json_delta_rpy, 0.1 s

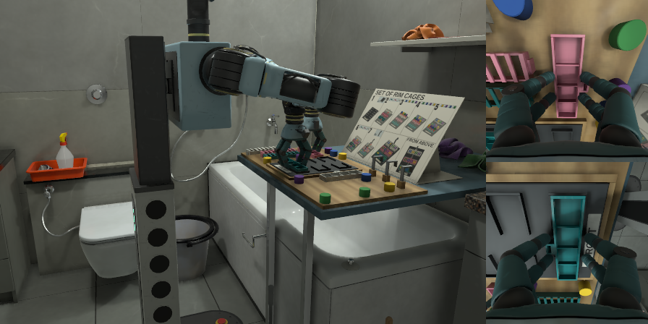R 370 5 43, 0 0 -100, -100 -1 0, 48, tips 19 -31 130, 19 33 131, -19 32 131, -19 -30 131. L 539 191 33, 0 0 -100, 100 0 0, 35, tips 19 26 130, 19 -25 130, -19 -25 130, -19 26 130. Base. Camera -218 -1133 380, 33 91 -26, 94 -34 0

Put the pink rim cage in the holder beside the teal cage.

{"right": {"position": {"x": 1.8, "y": -2.7, "z": 5.6}, "rotation": {"roll": 0.0, "pitch": 0.0, "yaw": 1.5}, "grip": 0.44}, "left": {"grip": 0.29, "thumb": {"thumb_x": 0.0, "thumb_y": -4.3, "thumb_z": -1.4}, "index": {"index_x": 0.0, "index_y": 7.7, "index_z": -2.5}, "middle": {"middle_x": 0.0, "middle_y": 7.6, "middle_z": -2.5}, "ring": {"ring_x": 0.0, "ring_y": -8.4, "ring_z": -2.9}}}
